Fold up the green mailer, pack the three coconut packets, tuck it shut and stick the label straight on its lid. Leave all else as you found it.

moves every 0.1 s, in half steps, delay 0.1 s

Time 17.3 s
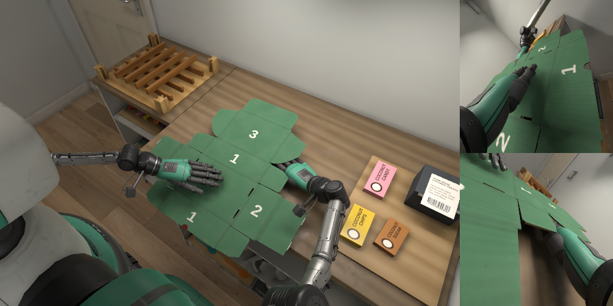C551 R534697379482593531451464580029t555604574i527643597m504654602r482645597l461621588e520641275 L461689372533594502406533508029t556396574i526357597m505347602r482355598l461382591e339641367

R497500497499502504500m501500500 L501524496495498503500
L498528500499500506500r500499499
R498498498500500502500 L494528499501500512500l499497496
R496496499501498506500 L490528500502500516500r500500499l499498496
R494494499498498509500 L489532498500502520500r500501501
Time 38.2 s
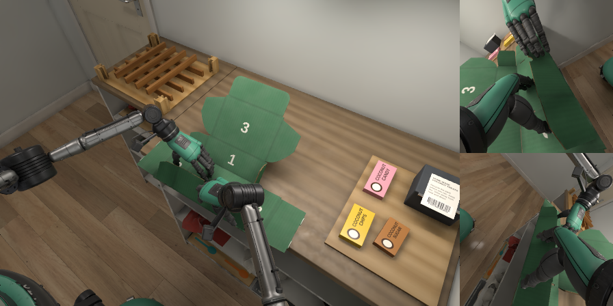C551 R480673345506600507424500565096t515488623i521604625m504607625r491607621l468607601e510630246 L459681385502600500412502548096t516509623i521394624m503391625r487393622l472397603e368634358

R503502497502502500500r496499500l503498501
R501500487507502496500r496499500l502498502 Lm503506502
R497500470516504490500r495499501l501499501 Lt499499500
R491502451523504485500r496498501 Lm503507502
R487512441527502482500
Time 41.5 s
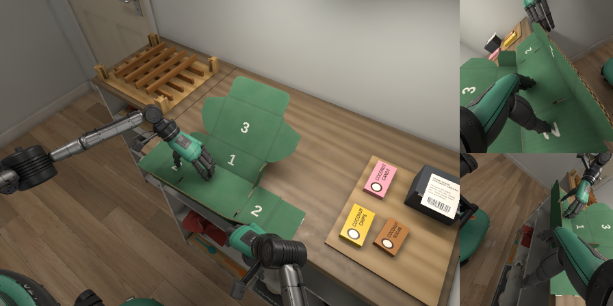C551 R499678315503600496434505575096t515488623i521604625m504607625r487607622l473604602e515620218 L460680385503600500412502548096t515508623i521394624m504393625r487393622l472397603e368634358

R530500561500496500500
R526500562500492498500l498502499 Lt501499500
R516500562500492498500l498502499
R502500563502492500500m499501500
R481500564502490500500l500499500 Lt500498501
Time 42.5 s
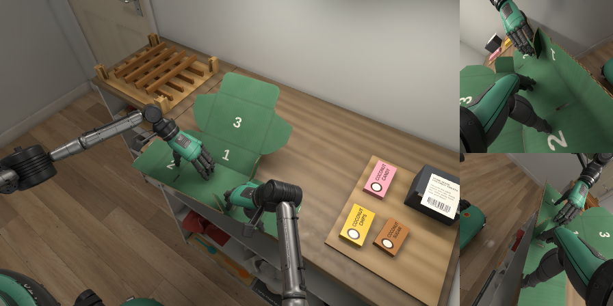C551 R497678342504600497422505562096t515488623i520602625m502608625r487607622l472604602e511628248 L460680386503600500412502548096t515510624i521394624m505405626r487393622l472397603e368634358

R485502499i502505498 Lt500502499m501490501
R496502499498498500500m501499500 Lm501488501
Lm501486500
Lm501485500
Ri503504498 Lm501483499
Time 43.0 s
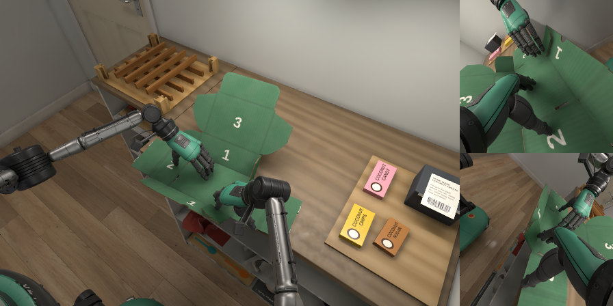C551 R492678342505600497419505558096t515488623i520605624m504607625r487607622l472604602e510628249 L459680386503600500412502548096t515513623i521394624m505403625r487393622l472397603e367634358

R508504498500500500500 Lt500499500m501482499
R526504488500504500500e509492484 Lm500481499
R547502479500510500500e512488471 Lm500485499
R560500468500514500500 Lt500499501m499491499
R563498461500514500500t500508501i500499500m500497500r500498500l501486506 Lm499497500
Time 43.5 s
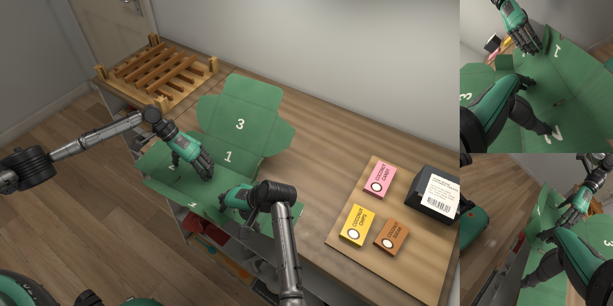C551 R497678340504600497421505561096t515488623i522605624m504607625r487607622l472604602e512627246 L459681386502600500413502548096t515512622i521394624m505385624r487393622l472397603e368634358

R554482465500512502500t500513502i499492501m500491501r500492500l501475507 Lm499501501
R540456477503508505500t500516501i499488500m500487500r500489500l501479506 Lt500499500m499504502
R522436505505504505500t500514500i499493499m500488500r500489500l500489502 Lm499507502
R508424535505500505500t500512500i500496498m500488500r500489500l500494500 Lt501499500m499509502
R498428566t500512500i500494499m500488500r500489500 Lt501498501m499510503
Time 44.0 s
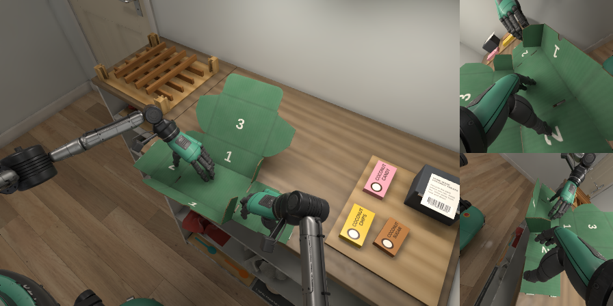C551 R509670333502600499427502568073t515505624i521592626m504594625r487595622l473580609e514623238 L459681385501600500413501549096t515513623i521394624m504381623r487393622l472397603e368634358

R497438587502498500500t500511500i500488500m500488500r500489500l500498500 Lt501497501m500512503
R498458599505492495500t500503500i500487500m500488500r500488500 Lm500514504
R502476602510488490500t500502500i500489500m500495500r500490500e474474594 Lm500515504
R504490589514488489500t500502500i500495500m500496500r500495500 Lt501495501m500517504
R508498572514490489500t500503500i500497500m500498500r500497500 Lm500519504
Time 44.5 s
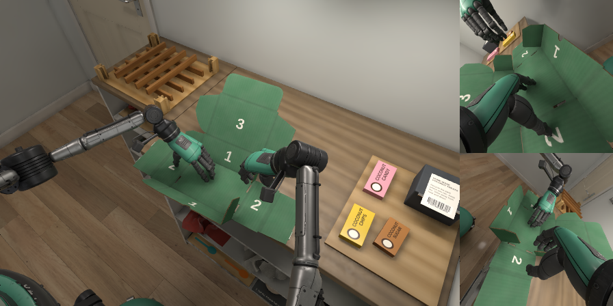C551 R508655355503600504423500564045t515516624i521577625m504576625r487577622l473577609e510618260 L460681385501600500413501549096t515514622i521394624m504383623r487393622l472397603e368634358

R505502542t500506499i500497500m500497500 Lt501494502m500521504
R502504516t500501500i500499500m500499500 Lt501494502m500522504
R503502503502500498500 Lt501493502m500522504
Lm500521503
R500502502 Lm500521503
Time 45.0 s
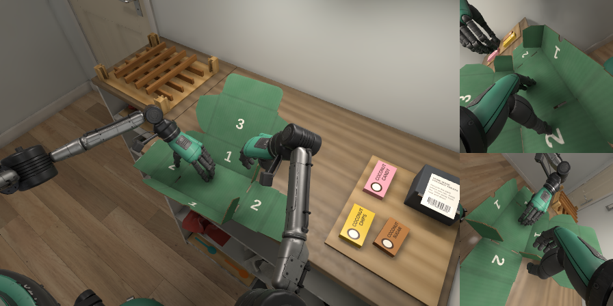C551 R509655365508599511420500560039t515520624i521574625m504574625r487574622l473577609e507616268 L460681385502600500413502549096t515511623i521394624m504389624r487393622l472397603e368634358

hold
Lt500498500m500519502
hold
hold
hold
Lm500514503
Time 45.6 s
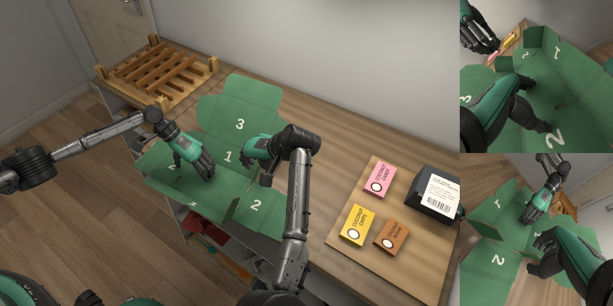C551 R509655365508599511420500560039t515520624i521574625m504574625r487574622l473577609e507616268 L460680385502600500413502549096t516508623i521394624m504396625r487393622l472397603e368634358

Lt500499500
Lm500513503
hold
R499502494500510500500 L491512504t500499501m500512503
R496502480500522500500 L492500502t500498501
R495500479500520502500 L495492489t500501500m500512502
L501490469501498506500t500504499m500508501
R498500498500502500500 L507492449500498502500t499505499m500505500
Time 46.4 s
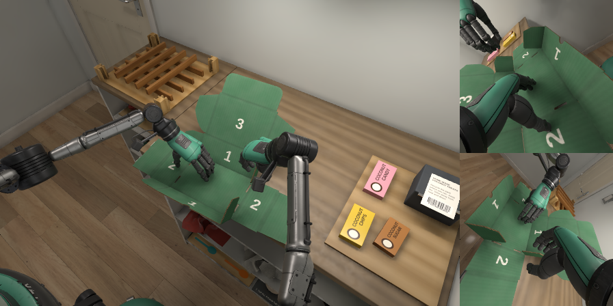C551 R508655362509599510427500569039t515520624i521574625m504574625r487574622l473577609e510618262 L459679384500600500413500549092t516507624i521394624m504404628r487393622l472397603e367634358

L511496438500496500500m500491498
L510500434500498500500t500502500m500488498
R500500498 L508500437500502500500m500488498
L499500451500510500500
L490500472500516498500
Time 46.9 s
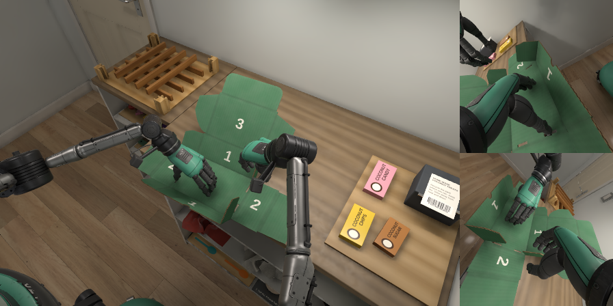C551 R508655362510599510428500569039t515520624i521574625m504574625r487574622l473577609e510618261 L462679369500600500412499548096t515512623i521394624m504396626r487393622l472397603e364638357

L488500492498514498500
L491500506498508500500
L496498530500502502500
R500500500 L500498553500496502500
L500498572500492502500
